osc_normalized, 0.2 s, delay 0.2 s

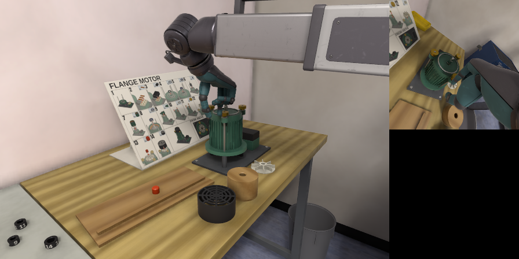R 660 -64 1008, 1 2 -100, -27 -96 -3, 10, tips 15 25 121, 16 64 122, 7 36 86, -9 32 78, -18 32 70. Base. Camera 296 500 1194, 58 -74 -33, -80 -60 -4

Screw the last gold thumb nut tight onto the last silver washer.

[0.018, -0.024, -0.005, 0.000, 0.000, 0.000, 0.67, 0.000, 0.000, 0.000, 0.000, 0.017, 0.000, 0.000, 0.000, 0.000, 0.000, 0.000, 0.000, 0.000, 0.000, 0.000, 0.000, 0.000, 0.000]
